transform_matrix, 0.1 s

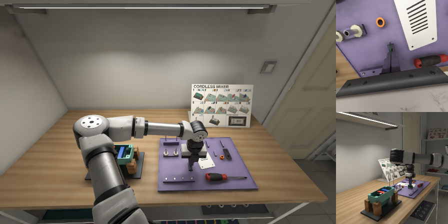R 575 -219 52, 1 0 -100, -22 -98 0, 1. Base. Camera 254 -21 637, 78 -19 -60, -24 -97 0
matrix: 0.976 -0.218 0.005 0.575 -0.218 -0.976 0.000 -0.219 0.005 -0.001 -1.000 0.052; gripper: 0.001
base: 0.000 0.000 0.000

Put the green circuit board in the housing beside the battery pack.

matrix: 0.976 -0.218 0.005 0.575 -0.218 -0.976 0.001 -0.218 0.005 -0.002 -1.000 0.057; gripper: 0.000
